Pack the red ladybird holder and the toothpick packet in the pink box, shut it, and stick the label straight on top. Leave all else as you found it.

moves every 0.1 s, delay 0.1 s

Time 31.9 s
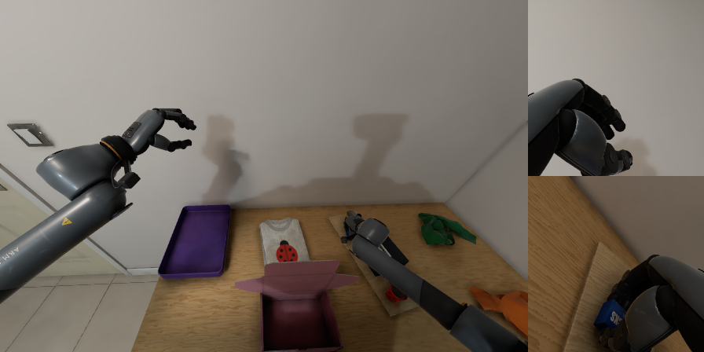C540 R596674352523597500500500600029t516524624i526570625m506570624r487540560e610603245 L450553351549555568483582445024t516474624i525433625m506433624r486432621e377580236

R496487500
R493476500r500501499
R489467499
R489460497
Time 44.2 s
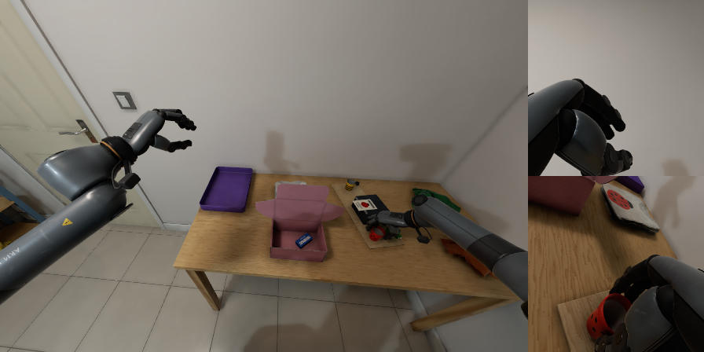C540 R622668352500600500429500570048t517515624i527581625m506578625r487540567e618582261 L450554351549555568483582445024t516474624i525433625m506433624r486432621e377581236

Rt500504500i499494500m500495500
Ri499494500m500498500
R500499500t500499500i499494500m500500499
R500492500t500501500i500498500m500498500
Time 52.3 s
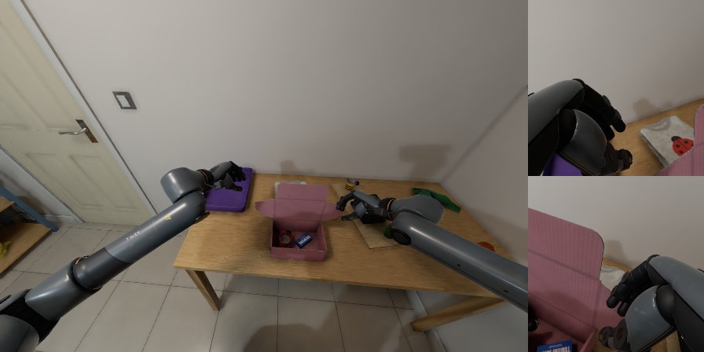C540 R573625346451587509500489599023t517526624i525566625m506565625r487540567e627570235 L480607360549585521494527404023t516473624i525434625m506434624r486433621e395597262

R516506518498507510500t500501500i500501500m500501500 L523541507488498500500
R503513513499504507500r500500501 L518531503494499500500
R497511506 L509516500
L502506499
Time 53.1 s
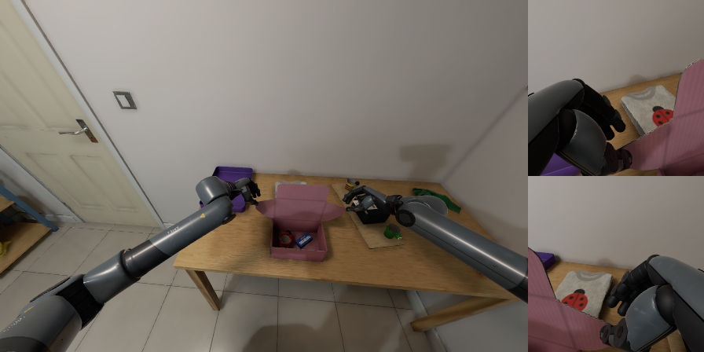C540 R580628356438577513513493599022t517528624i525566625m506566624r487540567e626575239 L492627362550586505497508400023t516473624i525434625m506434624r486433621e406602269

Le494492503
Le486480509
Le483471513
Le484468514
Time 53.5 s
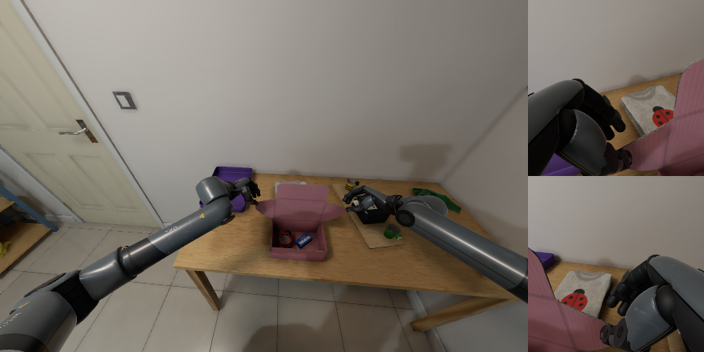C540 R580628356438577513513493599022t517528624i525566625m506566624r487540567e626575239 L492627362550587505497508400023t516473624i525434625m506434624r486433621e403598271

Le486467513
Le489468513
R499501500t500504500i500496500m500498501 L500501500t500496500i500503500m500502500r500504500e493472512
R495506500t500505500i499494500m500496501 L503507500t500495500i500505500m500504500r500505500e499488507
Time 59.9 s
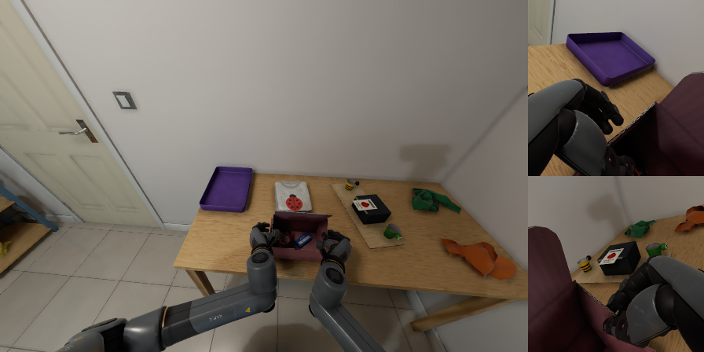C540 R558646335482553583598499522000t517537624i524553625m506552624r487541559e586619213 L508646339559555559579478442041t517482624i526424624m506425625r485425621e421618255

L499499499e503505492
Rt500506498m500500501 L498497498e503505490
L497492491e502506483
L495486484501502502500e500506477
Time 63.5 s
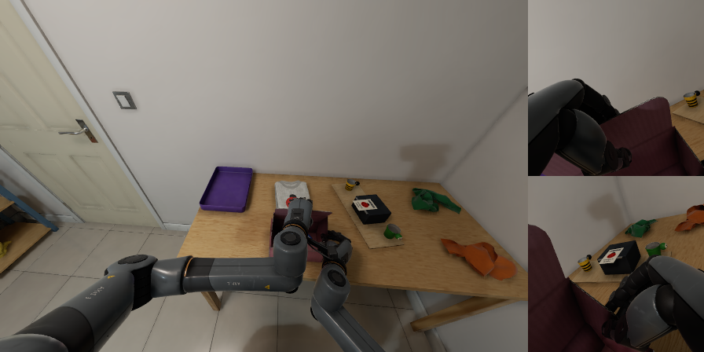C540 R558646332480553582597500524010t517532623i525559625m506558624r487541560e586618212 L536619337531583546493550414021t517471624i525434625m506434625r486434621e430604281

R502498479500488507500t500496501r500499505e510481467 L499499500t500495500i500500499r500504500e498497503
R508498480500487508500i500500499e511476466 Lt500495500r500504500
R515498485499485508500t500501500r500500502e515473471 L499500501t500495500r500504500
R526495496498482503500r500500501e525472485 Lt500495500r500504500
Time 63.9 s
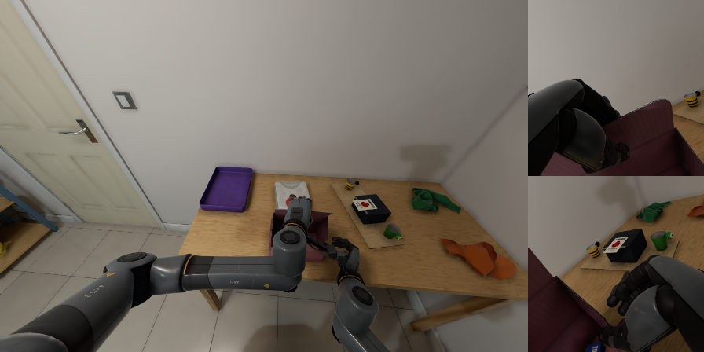C540 R560645324460550577591510541024t517526624i525567625m506566624r487540566e591610200 L535619337531583546493550414015t517465624i525435624m506432625r486438621e429603283

R535491509497479496500e540469504 L500500501t500495500i500499501r500499500
R533488528495475492500e558462534 L500500501t500495500
R524487543493471489500e565453561 Lt500496499i500502500m500503500r500500499
R511487551492472488500e557447577 Lt501491496i499507498m500505499r500501500
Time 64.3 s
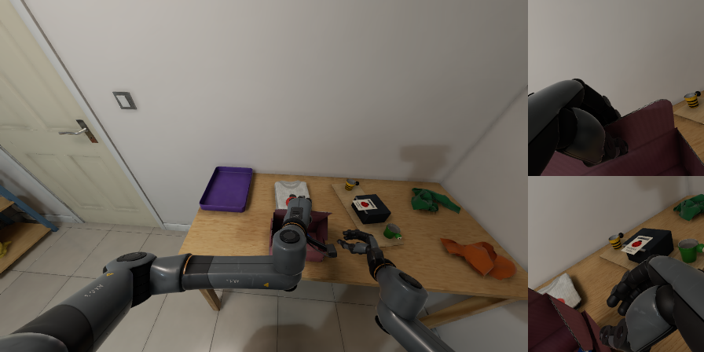C540 R572641331440557556572508569023t517527624i525567624m506566624r487540566e608596202 L535619338531583546493550414010t517459624i525434625m506432625r486438621e429603283

R501489550492476489500e541444582 Lt502486494i499510497m500507498
R496491543493480490500e524449572 Lt502488495r500501500
R495495532495484491500e509463557 L499500499502500500500r500503499
R493498527495485492500e502471548 L499500498503500500500
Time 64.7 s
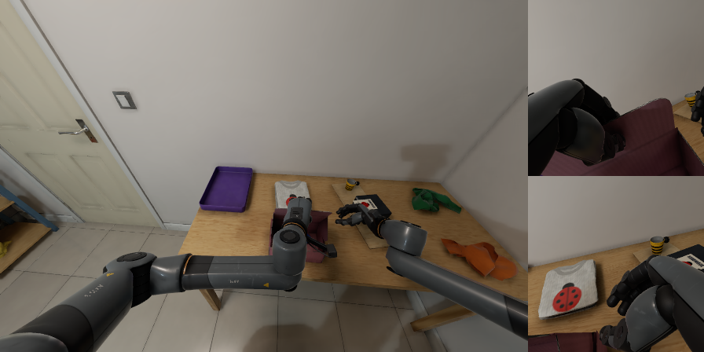C541 R572637349435571527544507589023t517527624i525567624m506567624r487540566e626574234 L535619337531583546493550414000t517453621i525439624m506438624r486438621e429603282

R492500525495485492500e497475547 L500500498503499500500
R485505524495483492500e492482548 L500501499504499500500
R474511523494480491500e487493548 L500501499507499500500i499506498
R464516521494477490500e481501551 L500501499509499501500t501492497
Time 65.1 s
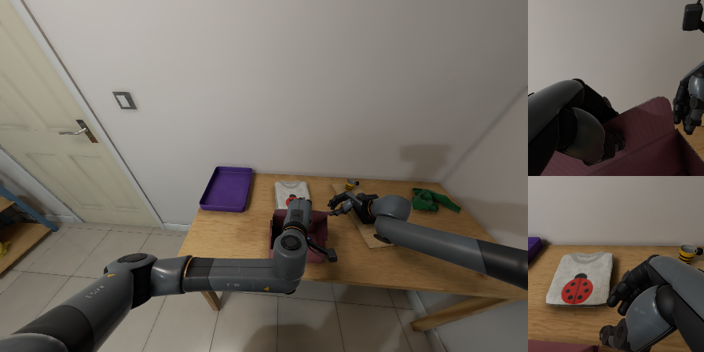C540 R567639360440579505522510597023t517527624i525567624m506567624r487540566e625563255 L535619337531580552494556417000t518453621i525439624m506438623r486440621e429603282

R457520520493474489500e474507553 L500502499512499501500
R454522519493473488500e467515552 L500502499513499501500
R456522515494475490500 L500502498513499500500
R463521509495481492500 L500501498512498500500
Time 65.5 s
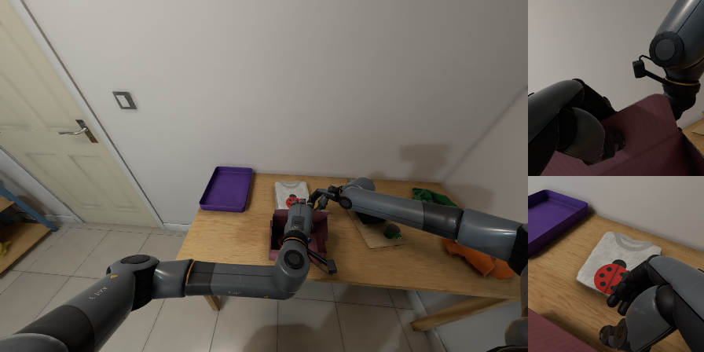C540 R549649367456587476486519597023t517527624i525567624m506567624r487540566e614567278 L535619337528570566494569428000t518452621i525438624m506438623r486440620e430604282

R474519501497489495500 L501501498509499501500
R485515496 L501501498508499501500
R494509496 L500505494513498500500
L500509490519497500500e510504498
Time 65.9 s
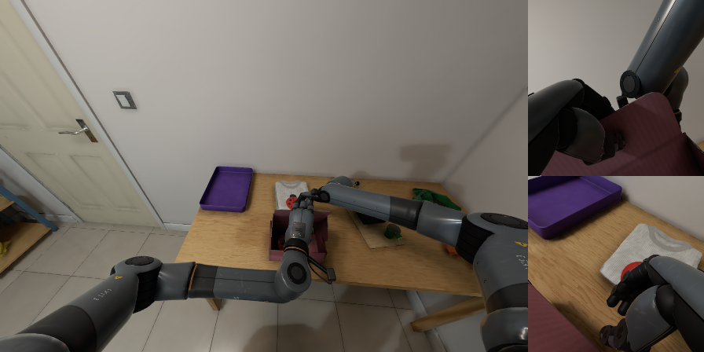C540 R539656367465588467474525593023t517527624i525567624m506567624r487540566e604573287 L535619337526559576495580440000t518452621i525438624m506438623r486440620e431605281

L500511490520495501500e515504499
L500511492519494501500t500493497i499509498
L501510493516495501500
L501508495511496501500
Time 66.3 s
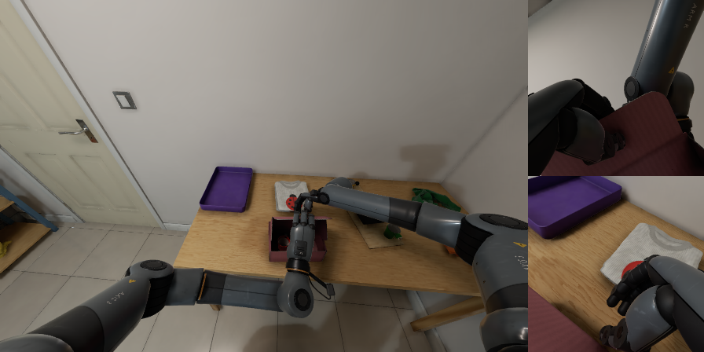C540 R539657367465588468474524594023t517527624i525567624m506567624r487540566e604573287 L535623333520535592498594465000t518452621i525437624m506438623r486440620e437607280

L500504498505497501500
L500501499
hold
hold
L500506497504500500500
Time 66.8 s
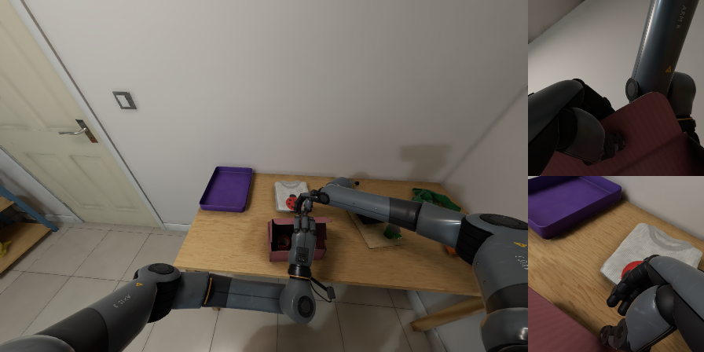C540 R539657367465588468474524594023t517527624i525567624m506567624r487540566e604573287 L535624332516529594498596471000t517453621i525438624m506439623r486440620e441609279

L500512493507500500500
L500516493509500500500
L500518497511500499500
Rt500498500 L500519501512500499500
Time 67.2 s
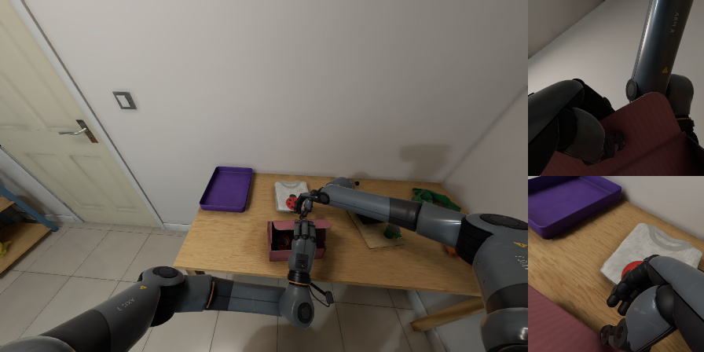C540 R539657367465588468475524594022t517528623i525567624m506567624r487540566e604573288 L535628330517520597498598480000t517452621i525438625m506438623r486440620e444610278

L500519504511500499500
Rt500495501 L500513504506500500500
Rt500494501
Rt500494501
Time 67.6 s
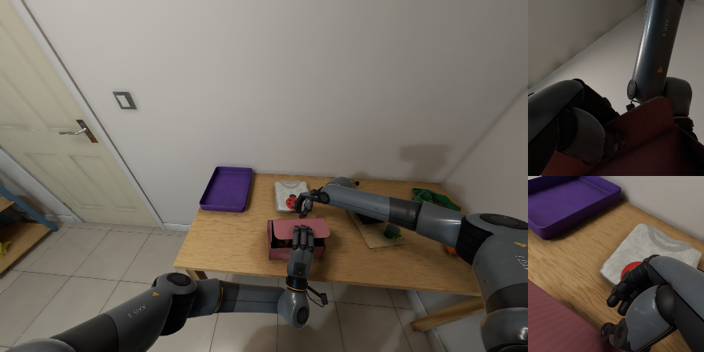C540 R539656367465588468475524594020t517530623i525567624m506567624r487540566e604573288 L535634329517505598500600495000t517453621i525439624m506438623r486439621e450612275

Rt500494501
L500501502
Rt499493501 L500505502
L500509501498500500500
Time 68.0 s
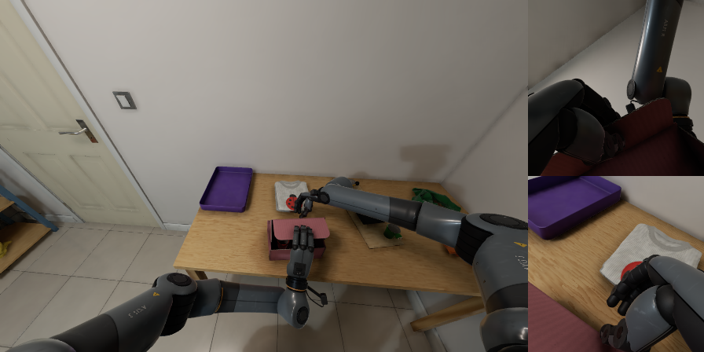C540 R539656367465588468475524594022t517528623i525567624m506567624r487540566e604573288 L535634329517505598499600495000t517453621i525439624m506438623r486439621e450612275

L500510502499500500500
Rt499493502 L500510503502500500500
L500507503
Rt499492502
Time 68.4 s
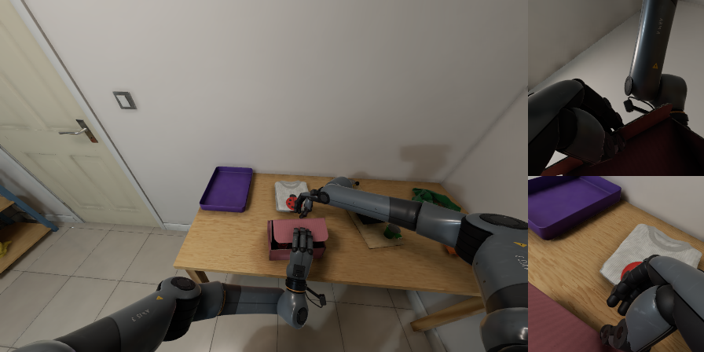C540 R539656367465588468475524594022t517528623i525567624m506567624r487540566e604573288 L535638330517503599499600497000t516455622i525440624m506438623r486438621e453613273

hold
hold
Lt499506500i500501500m500501500r500501500
Rt499491501 Lt498512502i500501500m500501500r500501500
Lt497513503i500499500m500499500r500500501
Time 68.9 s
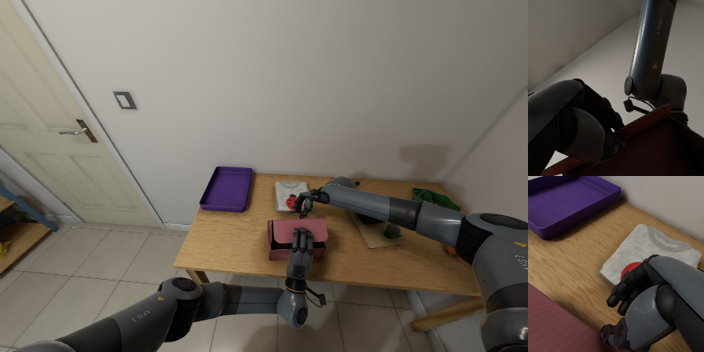C540 R539656367465588468475524594022t517528624i525567624m506567624r487540566e604573288 L535638330517503599499600497001t516456622i525440624m506438623r486438621e454613273

Lt497513502i500499500m500499500r500499500
Rt500494500 Lt497513501i500500499r500500499
Lt497513501i500501500m500501500r500501499
Rt500495500 Lt498513500m500501500r500501500
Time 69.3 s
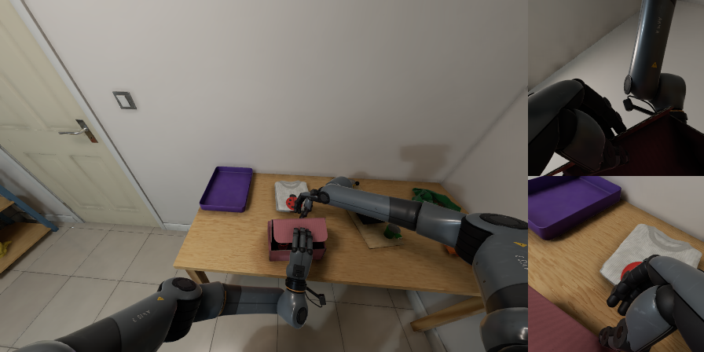C540 R539656367465588468475524594026t516524624i525567624m506567624r487540566e604573288 L535638330517503599499600497017t513471625i525439624m506437624r486437621e453613273

Rt500496500 Lt498513500i500500501
Lt498513499
Rt500497500 Lt498510499
hold
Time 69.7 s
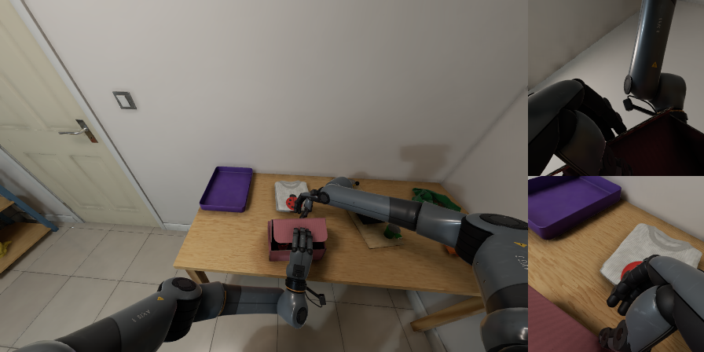C540 R539657367465588468475524594026t517524624i525567624m506567624r487540566e604573288 L535638330517504599499600497033t510487625i525439625m506437624r486437621e453613273

Rt500498501
R500500499 L500500501498500500500
R499497497500499500500t500498501 L499500500489499501500
R497494495500498500500t500498500 L498501499480498501500
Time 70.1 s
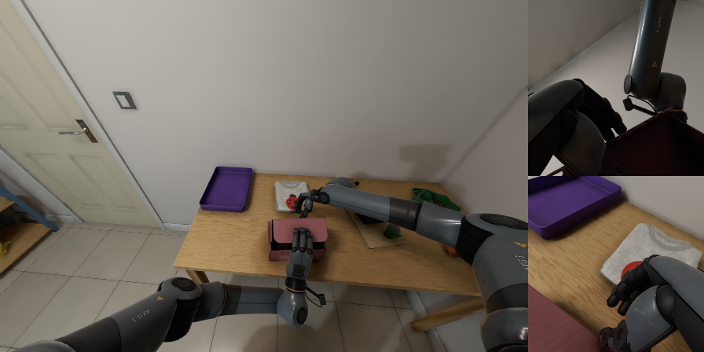C540 R539656367465588468474524594025t517525624i525567624m506567624r487540566e604573288 L535638330517505598499600496039t509493624i525439625m506437624r486438621e453613273

R495488491500497500500 L498502499479496501500e484501499
R494482489501495500500t500499500 L500503500482495501500
R493480487501495500500 L501503501484494501500
R493481486501495501500t500501500 L501505501485494501500
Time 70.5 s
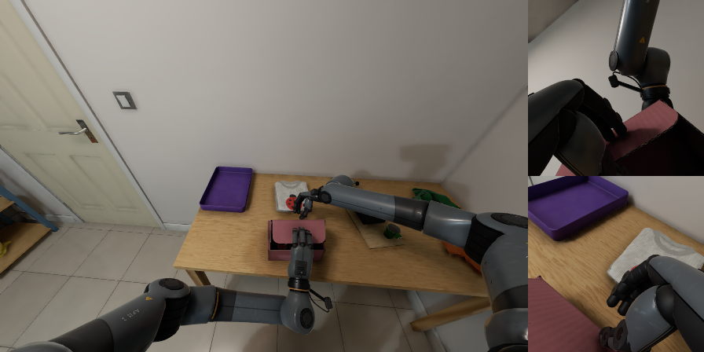C540 R538652364467588467470524592025t517525624i525567624m506567624r487540566e607571286 L535640330511532594499595468039t509493624i525439625m506436624r486438621e447614272

R495484486501495501500 L501507499486495500500
R496488487501496501500 L501509497488496499500
R497494488502498501500 L501512496491497500500
R498499489504499501500 L501514494492498500500
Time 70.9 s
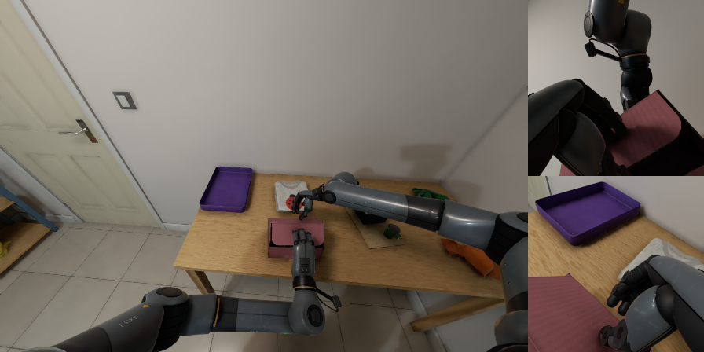C540 R535645358468589466464521591024t517526623i525567624m506567624r487540566e610567283 L535643329504551586502586448039t509493624i525439625m506437624r486438621e447616269

R500503490504499502500 L500517494
R500505491504499502500t500501500 L500518494498500500500
R500507492504500502500 L500519495
R500507493504500502500e505500493 L500518496501500500500
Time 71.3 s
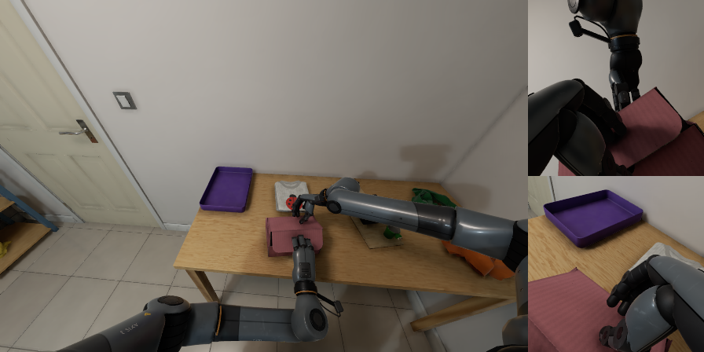C540 R535645353467590471462515591024t517526624i525567624m506567624r487540566e613567279 L535651326503558582503582442038t509493624i525439625m506438623r486438621e448618265

R500506494504500502500 L500516497502500500500
R500504496503500502500 L500513498502500500500
R501502498502500501500 L500508499
R500501499t500499500
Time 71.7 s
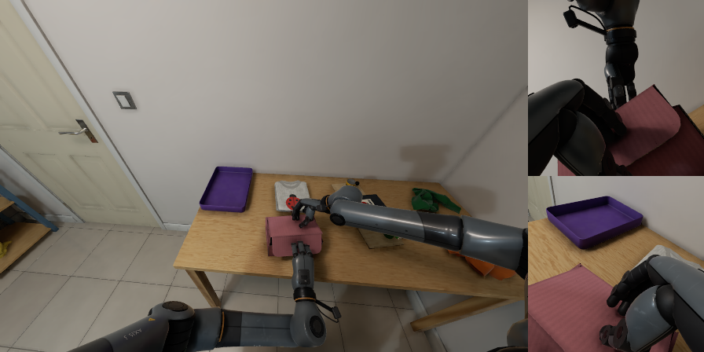C540 R535648351464590476462509592023t517527623i525567624m506567624r487540566e615567276 L535657325502556583503583444038t509493624i525439625m506438623r486438621e451619263

hold
hold
hold
R498494504499500499500 L500498500
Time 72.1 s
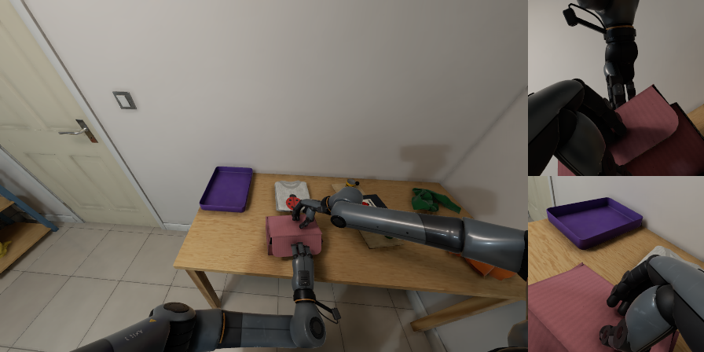C540 R535648351464590477462508592023t517527623i525567624m506567624r487540566e616567276 L535658324503556583503583444038t509493624i525439625m506438623r486438621e452619263

R497489510498500499500 L500496500
R494490522496499499500 L500492501
R491495533495499498500 L499488502e495497507
R489503541495499497500 L500485504
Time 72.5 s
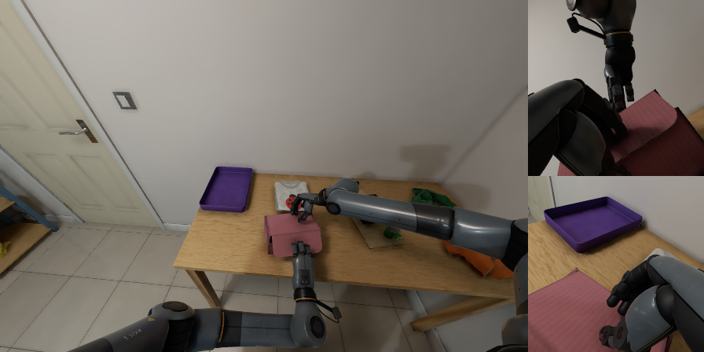C540 R533644357465590473461513591024t517526623i525567624m506567624r487540566e613567280 L535655325503556583503583444038t509493624i525439625m506438623r486438621e451619263

R489512544494499497500 L499484505
R490520541495499498500 L499483505
R492526534496499498500 L500482505
R495528519498500498500 L500484505
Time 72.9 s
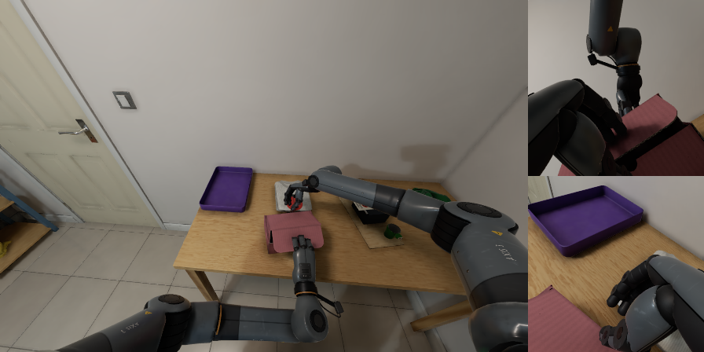C540 R529651374469588464460522589024t517526623i525567624m506567624r487540566e597573294 L535648326503556583503583444038t509493624i525439625m506438623r486438621e448618266

R498527506499500498500 L499487505
R501520497 L500491505
R501510492 L501494503t500503500
R502503493 L500497502t499504499
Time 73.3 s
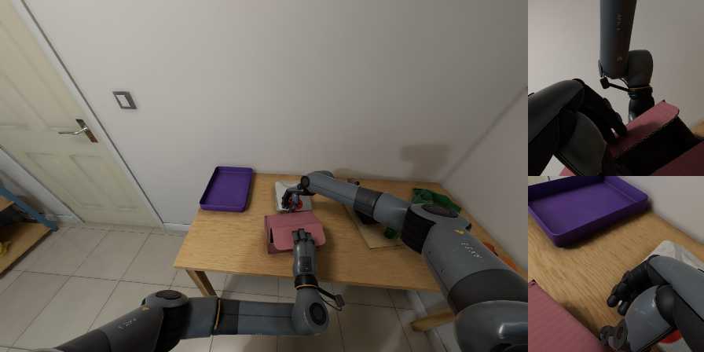C540 R528660376471588462460524588024t517526623i525567624m506567624r487540566e586579298 L535643329503556583503583444038t509493624i525439625m506438623r486438621e447617268

R501501494e506496498 L500498501t499505499
Lt499504499
hold
hold
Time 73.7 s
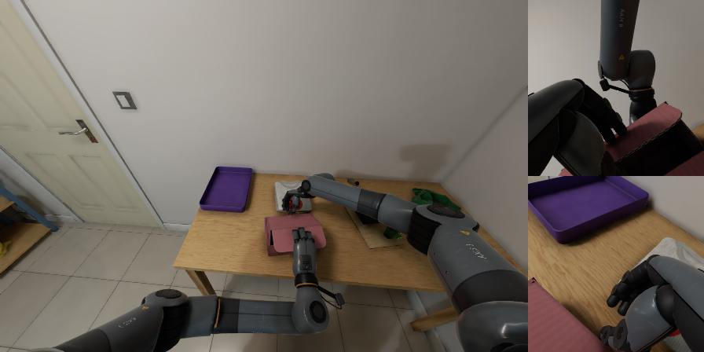C540 R528661375471588463460524588024t517526623i525567624m506567624r487540566e589578297 L535643329503556583503583444043t508498623i525439625m506438623r486438621e447616268

L500497498503500500500t509497501i499506500m500503501r500505500
L500495496506499500500
L500498495510499501500i499506500m500503501r500505500
L500502495513498501500t502496499i499506499m500505500r500505500
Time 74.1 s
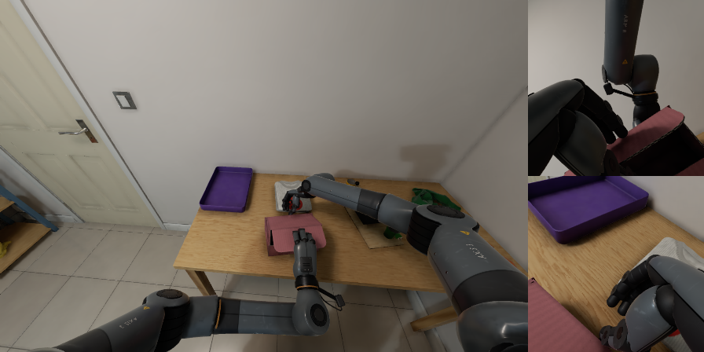C540 R528661375471588463460524588024t517526623i525567624m506567624r487540566e589578297 L535641328502551586503586449038t516496624i524444625m506440624r486442621e447616268

L500504496514497501500t501495500m500505500r500505500
L501505496515497501500t500493500m500505500r500505500
L500504497514498501500t500490500i500501500m500505500
L500504497512498501500t500489500
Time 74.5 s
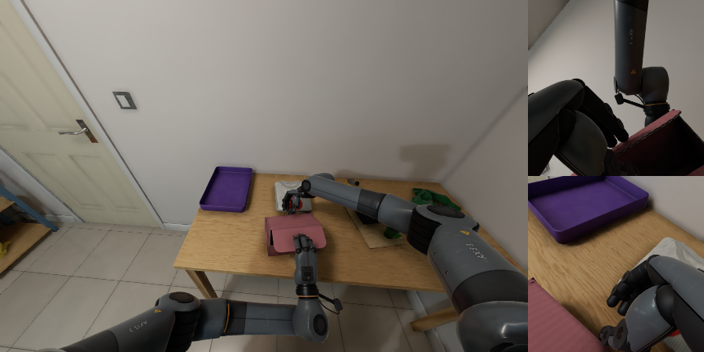C540 R528661375471588463460524588024t517526623i525567624m506567624r487540566e588578297 L535642327498530595503595470027t517490624i524449624m506446625r487448621e454617267

L500504498510498501500t500488500
L500503499507499501500t500489500e510502492
Lt500490500
L499502500t500490500
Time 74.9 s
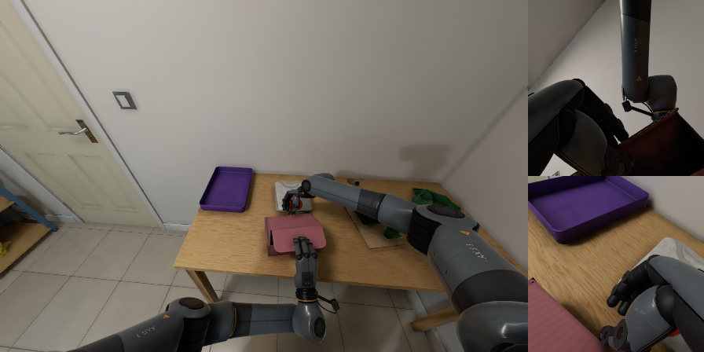C540 R528661375471588463460524588024t517526623i525567624m506567624r487540566e588578297 L535643326495518598502598483012t517477624i524449625m506448625r487449621e460617264

Lt500492500e500503494
L500501500t500497500
L500501500t500494498i500504498m500503498r500504500
Lt501490497i499507497m500505497r500502499
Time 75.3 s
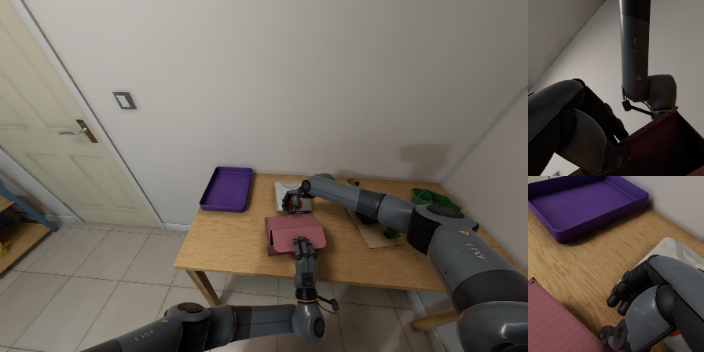C540 R528661375471588463460524588024t517526623i525567624m506567624r487540566e588578297 L535644326495518598502598482006t517470624i524448625m506447625r487448621e460618262

L500501501t501487496i499509497m500506497r500503499
Lr500504498
Lr500503499
Lt501491498m500505498
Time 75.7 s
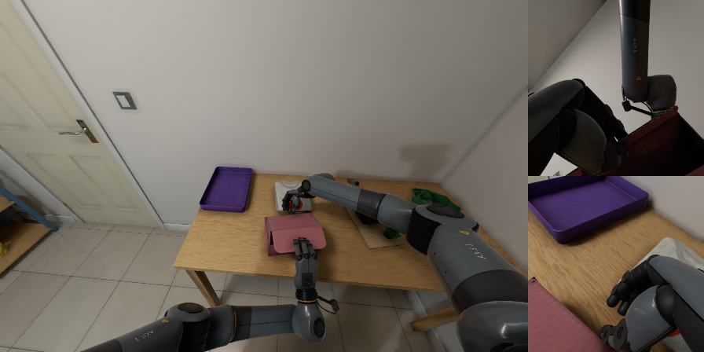C540 R528661375471588463460524588023t517528623i525567624m506567624r487540566e588578297 L535644326495517598502598483000t517466623i524450624m506449624r487450621e460618262

hold
L499500502500500500500
Rt500498501 L499496504501500500500
L499492507503500500500
